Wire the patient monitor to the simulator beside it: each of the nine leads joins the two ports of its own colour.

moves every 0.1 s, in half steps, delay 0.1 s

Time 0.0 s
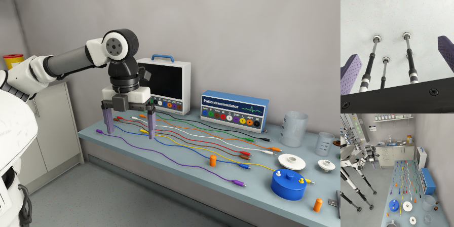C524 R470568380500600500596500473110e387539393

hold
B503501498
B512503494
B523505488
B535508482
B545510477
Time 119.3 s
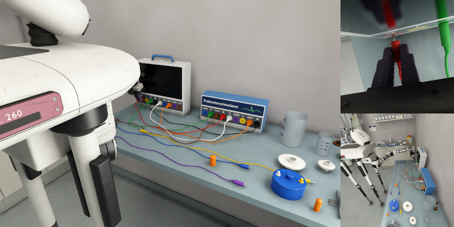C524 R450615564521591535585500448011e398574464

R516500524
R515500521
R509500512
R505500508
R500500500
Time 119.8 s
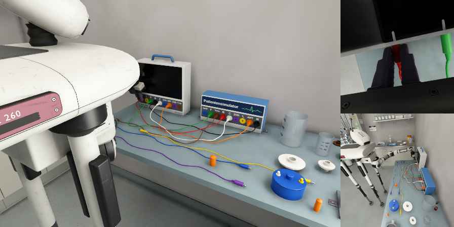C524 R451615566520592534585500448011e401574466

R501500498
hold
R501498498
hold
R501498498500500500513
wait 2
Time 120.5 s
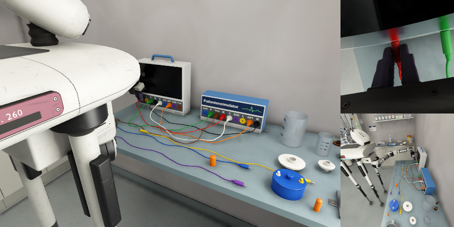C524 R451615566521591535586501448012e400574465

hold
hold
hold
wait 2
R493480489500492500500e486484489
R488464474500484500500e472468478
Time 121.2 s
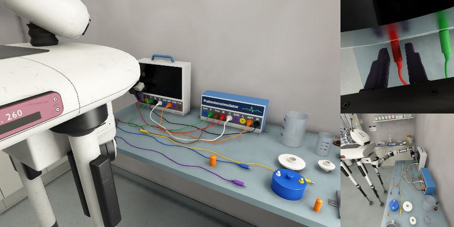C524 R451615566521591535586501449024e399573464

R495468455500474500500
R505486442500466500500
R510498438500462500500
R513500437500462500500
R514500436498462499500e482472479
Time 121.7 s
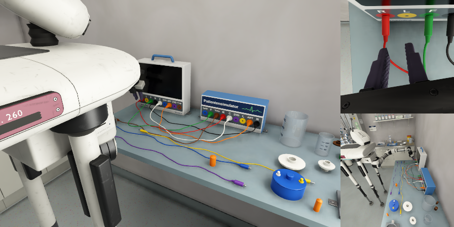C524 R451609552510591540597501475024e390566457

R512500435498462499500e487470483
R511500436500464500500e491472485
R513500437500464500500e496472488
R514502436498462499500
R512500435498462499500
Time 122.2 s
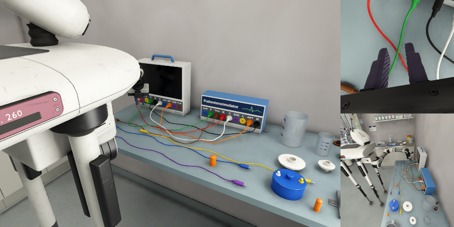C524 R455609534496591541599500510024e388558453

R512500435500462500500
R512500435500462500500
R515500434500462500500e513476501
R515500434500462500500e518472502
R514500433498462499500
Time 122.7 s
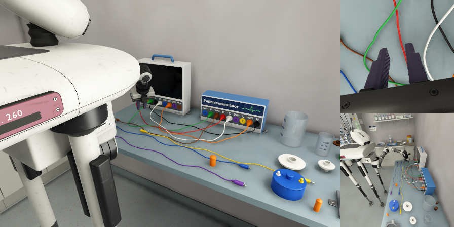C524 R458609518483591538591500541024e389553453

R514502433498462499500
R514506433500464500500
R514512433500464500500
R515526434498462499500e522496514
R514540436498464499500e525500516
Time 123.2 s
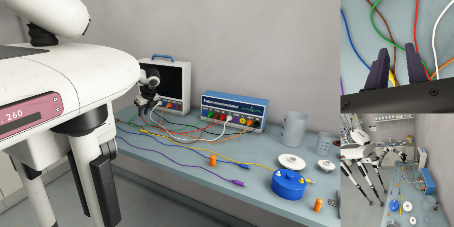C524 R462612497470591529569500573024e395549455

R512542446500470500500
R510532461500478500500
R504518479
R501506494500496500500
hold
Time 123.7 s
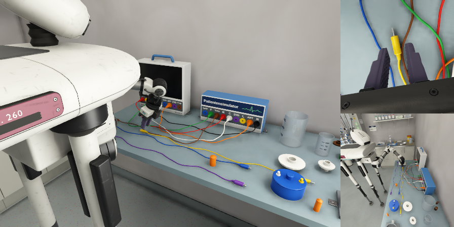C524 R465620487465591522552500585024e398550458

hold
R483504508
R466508517
R460510520
R465512518
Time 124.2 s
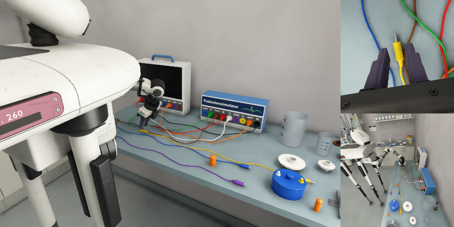C524 R460621489465591522552500585024e394552456

R479518511
R492522505e496504500
R501520498
R508516495
R515510491
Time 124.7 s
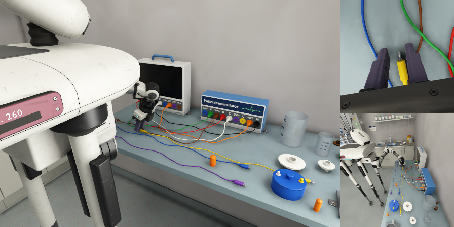C524 R457626491465591522552500585024e393554456

R522504488
R523500486
R522500488
R514500492
hold
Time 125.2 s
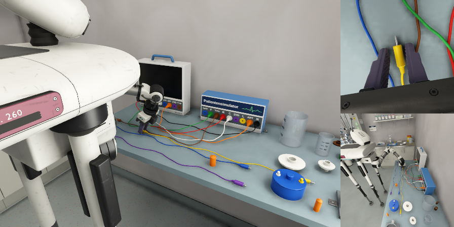C524 R462626488465591522552500585024e397554459

hold
R500500500498500499476
hold
hold
hold
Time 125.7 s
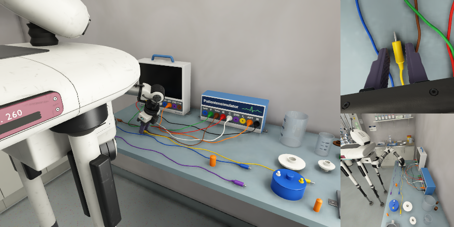C524 R462626487465591521552500585024e396554459

hold
hold
hold
hold
R499474502500508500500
R497448508500516500500e488472481
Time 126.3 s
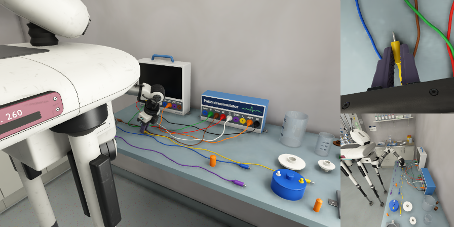C524 R462626487465591521553500585011e396553458

R488442523500526500500e479470473
R480446539500532500500
R475456551500534500500
R473466554500536500500
R472478556500536500500
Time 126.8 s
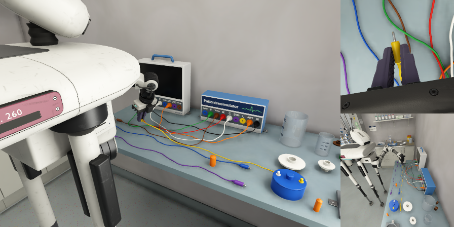C524 R458612497473592530574500567011e388550450

R473490554501536503500
R475496555502536501500e476512482
R475500555500536500500e476514482
R476500553500536500500
R479500556500536500500
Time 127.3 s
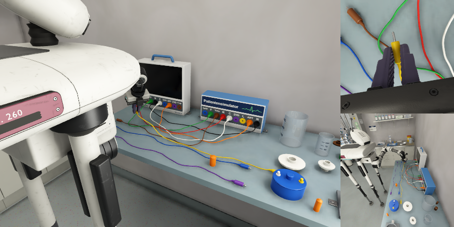C524 R451609512484591537592500539011e381554446

R487500555500536500500
R493500557500534500500
R499500558500534500500e504520512
R505500560500536500500e508516514
R509500557500536500500e512522519
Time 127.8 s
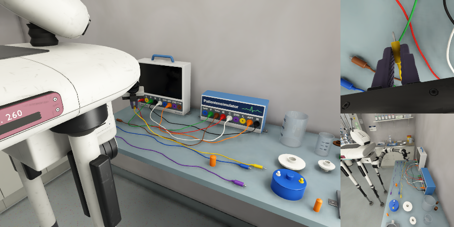C524 R448609528497592540600500506011e380560448

R512500557500536500500e515522521
R511502559500536500500e518522523
R512504560500536500500e522524525
R512512560500536500500e525528528
R512520557503536499500e527528529
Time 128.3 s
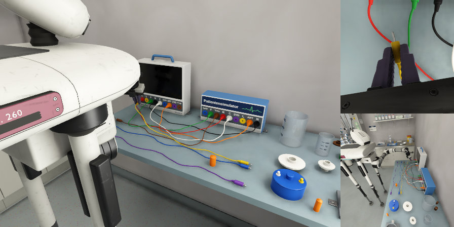C524 R451610544511592538596500472011e386567455

R510524551503532499500
R512522545500526500500
R514512537500518500500
R515504528502512501500
R509500515502506501500
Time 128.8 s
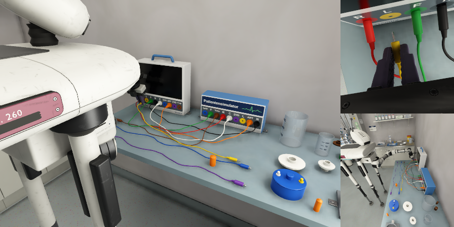C524 R455615556520591535586500450011e394573462

R502500504500502500500
hold
hold
R502500504501502498500
R504500509
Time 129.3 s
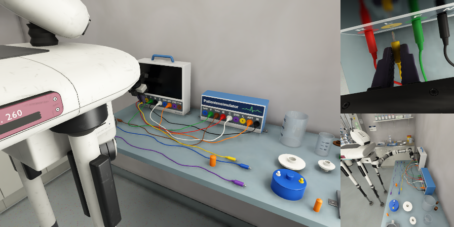C524 R455615558521591535585500448011e395573462

R505500510
R507500511
R510500514502500501500
R511500516
R512500522
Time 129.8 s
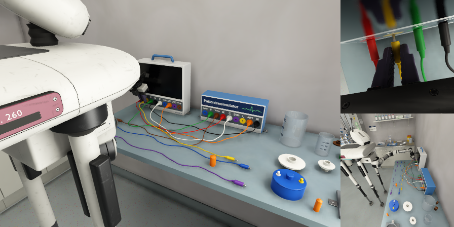C524 R457615560521591535585500447011e399574464

R514500523e523496512
R512500522e516494508
R508500514
R505500508
R500500500
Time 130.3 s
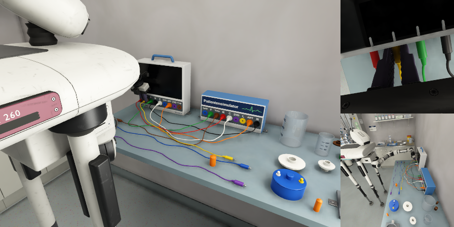C524 R458615562521592533585500447011e401573466

R498500499
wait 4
R498498499
hold
hold
R498498499500500500513
hold
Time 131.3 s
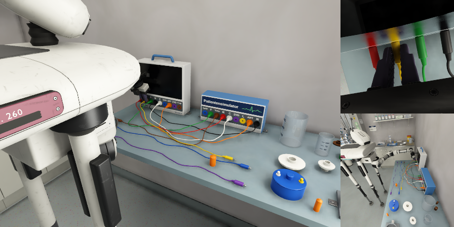C524 R458615562522591535585500447011e399573465

hold
hold
hold
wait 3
R502502501
hold
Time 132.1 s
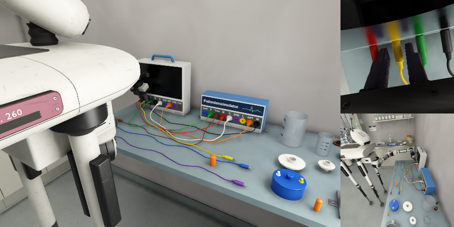C524 R458615562522591535585500447024e399573465

hold
hold
R491480488500492500500
R483462475500482500500
R477468469500472500500
R476486466500466500500e470474476
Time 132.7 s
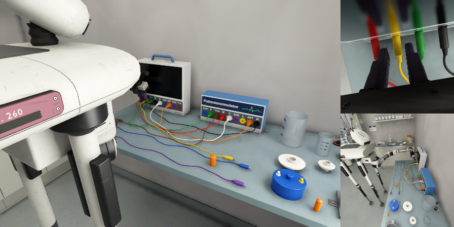C524 R455610559518591537589501455024e395570462

R475498465500464500500e469472474
R475498465500462500500
R475500465500462500500
R475500465500462500500
R476500466498462499500
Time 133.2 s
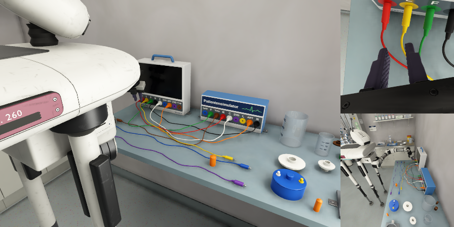C524 R449609549504591542599500489024e388564456

R476500466498462499500
R475500465500462500500e489476484
R474500463500462500500
R476500464500464500500
R476502464500464500500
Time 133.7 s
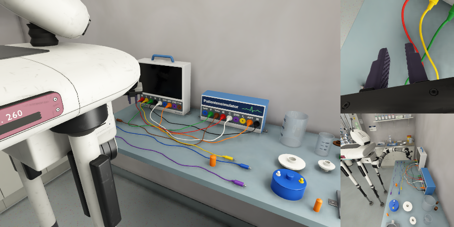C524 R442609539490591540597500525024e384559451

R476500464497462501500
R476500464497462501500e496482491
R476504464500462500500e496484491
R474510463500462500500e493490489
R477518462500462500500e494496491
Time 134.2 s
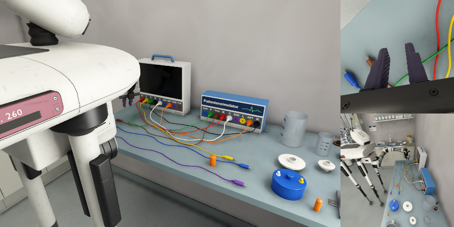C524 R436610530478591535584500554024e383556449

R477526462500462500500e493500493
R477532462500464500500
R477534465500466500500
R482528472500472500500
R490518482500480500500
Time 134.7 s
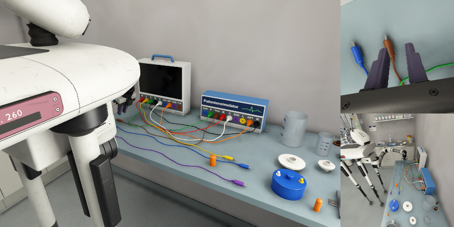C524 R429618519467591524558500581024e380557447

R495508490
hold
hold
hold
R495512504
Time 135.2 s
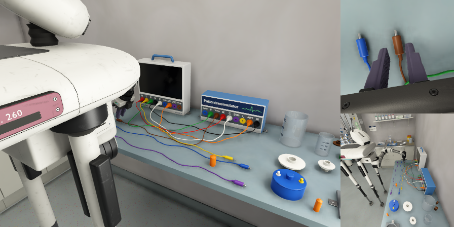C524 R428619517465591522553500585024e380558447

R490524508
R490526508
R494520506e501506503
R499518502e500500500
R500516500
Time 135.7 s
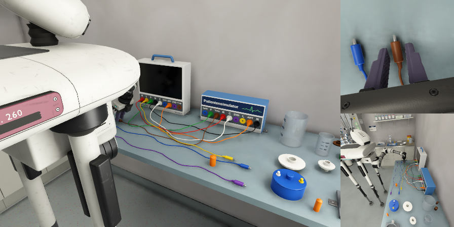C524 R426625519465591522553500585024e380560447

R500510500
hold
hold
R500500500498500499476
hold
R500500500500500500500
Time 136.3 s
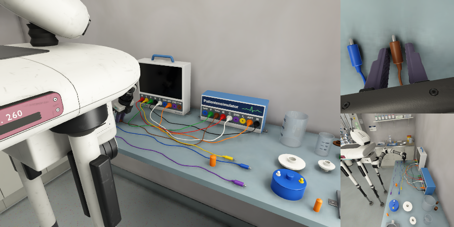C524 R426626519466591521553500585024e380561447

hold
hold
hold
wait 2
R502474501500508500500
R509448501500516500500
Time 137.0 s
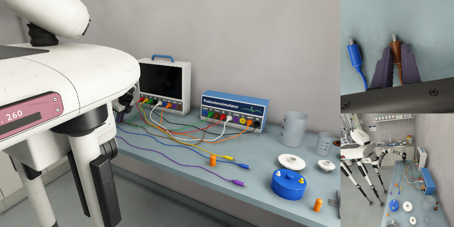C524 R426626519466591522554500584013e379560447

R527440503500524500500
R546446505500532500500
R560456507500536500500e518478509
R564464507500536500500e522480514
R566478508500536500500e523490517
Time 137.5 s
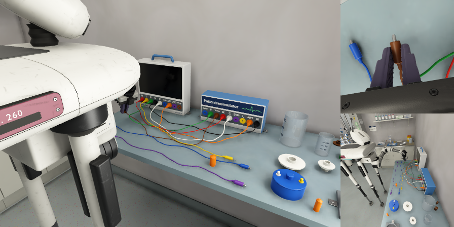C524 R437612520473591531574500567013e383554448

R566490508500534500500
R567498506500534500500
R565500505500536500500
R565500505500536500500
R565500505500534500500e522506521
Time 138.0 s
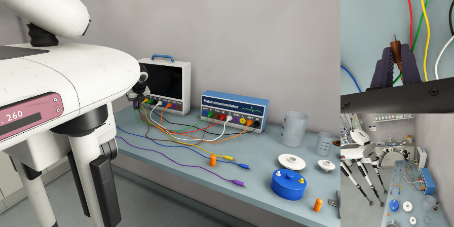C524 R455609522484591538592500538013e388555453

R567500506500534500500e525502520
R567500506499536497500e525506520
R565500505499536497500
R565500505500536500500
R566500504500534500500
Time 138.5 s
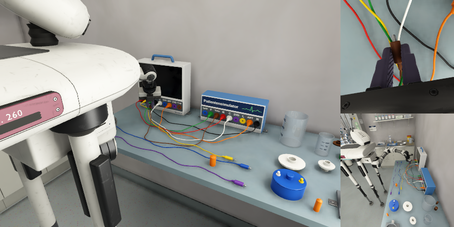C524 R473609523498591541600500506013e395558459

R566500504500534500500
R566502504500536500500e532506520
R566506504500536500500
R566514504500534500500
R563522504501534498500
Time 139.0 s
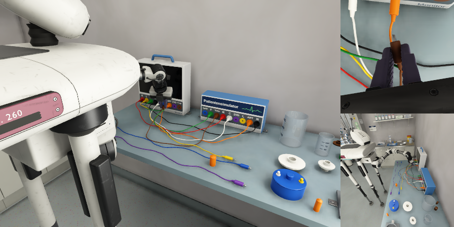C524 R491610524511591539596500472013e404561465

R557524507501532498500
R549522509500526500500
R537514516500520500500
R523508519500514500500e522502509
R510502514e510500504
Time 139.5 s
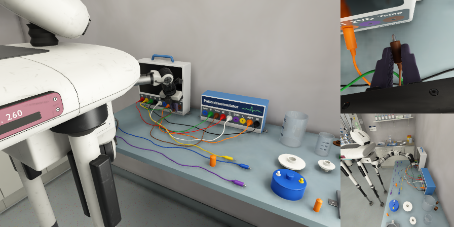C524 R505616527520591535586500449013e412566469

Re502502501
hold
hold
hold
hold
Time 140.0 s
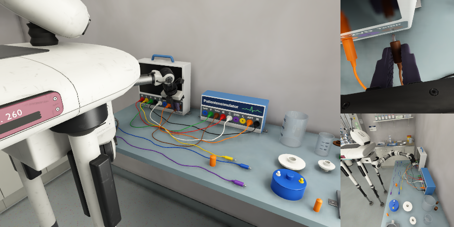C524 R505616529521591535586500448013e412567469

R502498504
R506498506
R508498510500502500500
R507500511
R507500511
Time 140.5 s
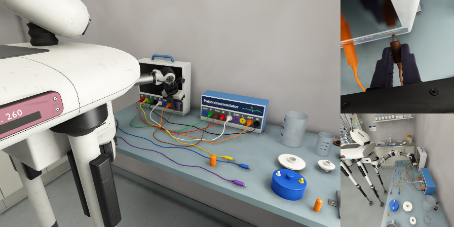C524 R506616530521591535585500448013e414567470

R509500512
R513500517
R515500521
R512500519
R509500512
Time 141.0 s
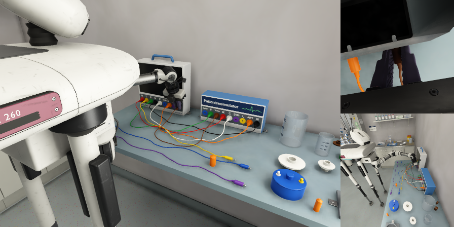C524 R508616532520592533585501448013e417567471

R504500505
R499500497
Re489496495
hold
hold
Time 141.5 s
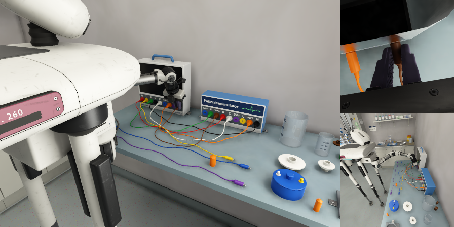C524 R508616532521591535585500448013e415567471

hold
R499498497498500499511
hold
hold
hold
R498500499
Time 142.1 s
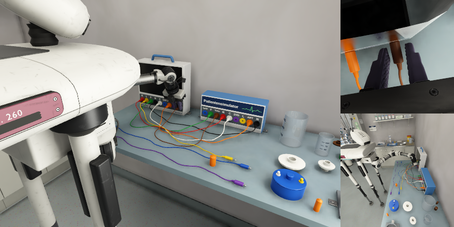C524 R508615532522591535585500448024e415567471

hold
hold
hold
R497480486500508500500
R497464467499516502500
R511468445500526500500
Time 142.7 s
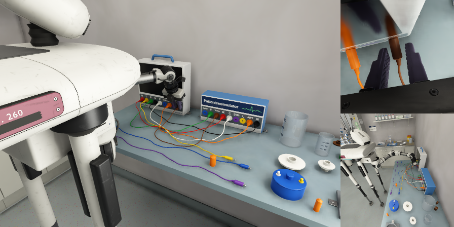C524 R507612529523591533582500443024e413566470

R528486428500534500500e487494494
R539498418500536500500e497496498
R543500416500536500500e502502501
R544500414500538500500e505506503
R544500414499538502500e513506506
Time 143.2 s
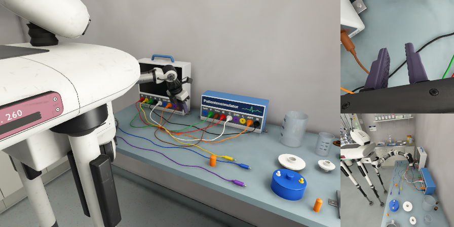C524 R517610507533591524558501419024e412566469

R544500414499538502500e515506507
R542502413498538499500e515510507
R541500415498538499500e519506507
R541500415498538499500
R541500415500536500500
